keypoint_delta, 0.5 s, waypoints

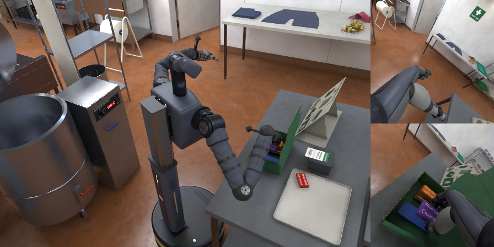R 376 1149 1155, 6 100 -1, 52 -2 85, 40, tips 15 19 124, 21 73 125, 4 73 125, -12 73 122, -28 69 109. L 113 862 1707, 88 46 12, 23 -19 -95, 96, tips 15 12 123, 21 -106 124, 4 -106 125, -13 -107 122, -28 -104 102. Base. Camera 2104, -5 63 77, 100 8 0

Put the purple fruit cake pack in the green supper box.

R509500517511501514496500488t500523494i500487497m500492498r501497499l500500500 L499500500500500500500500500 B500500500
